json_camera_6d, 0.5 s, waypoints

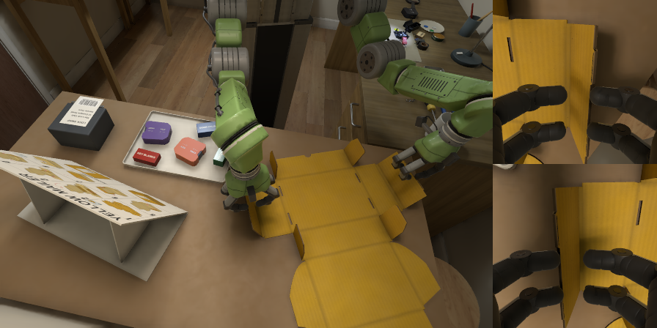R 13 90 642, 9 54 84, 97 -23 4, 18, tips 19 -19 129, 18 15 128, -18 15 128, -18 -19 128. L 438 26 715, -20 58 79, 96 -6 29, 18, tips 18 19 129, 18 -14 128, -18 -15 128, -18 19 129. Base. Camera 642, 6 -56 -82
{"right": {"position": [0.013, 0.090, 0.642], "rotation": [-0.214, -0.808, 0.549, 0.972, -0.230, 0.040], "gripper": 0.018, "thumb": [0.019, -0.019, 0.129], "index": [0.018, 0.015, 0.128], "middle": [-0.018, 0.015, 0.128], "ring": [-0.018, -0.019, 0.128]}, "left": {"position": [0.438, 0.026, 0.715], "rotation": [-0.213, -0.810, 0.546, 0.956, -0.059, 0.286], "gripper": 0.018, "thumb": [0.018, 0.019, 0.129], "index": [0.018, -0.014, 0.128], "middle": [-0.018, -0.015, 0.128], "ring": [-0.018, 0.019, 0.129]}, "base": [0.000, 0.000, 0.000]}

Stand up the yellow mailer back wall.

{"right": {"position": [0.041, 0.073, 0.628], "rotation": [-0.214, -0.811, 0.545, 0.972, -0.234, 0.034], "gripper": 0.024, "thumb": [0.019, -0.020, 0.130], "index": [0.018, 0.020, 0.131], "middle": [-0.018, 0.020, 0.131], "ring": [-0.018, -0.020, 0.130]}, "left": {"position": [0.412, 0.018, 0.691], "rotation": [-0.212, -0.813, 0.542, 0.955, -0.054, 0.292], "gripper": 0.025, "thumb": [0.018, 0.021, 0.131], "index": [0.018, -0.020, 0.131], "middle": [-0.018, -0.021, 0.130], "ring": [-0.018, 0.021, 0.131]}, "base": [0.000, 0.000, 0.000]}
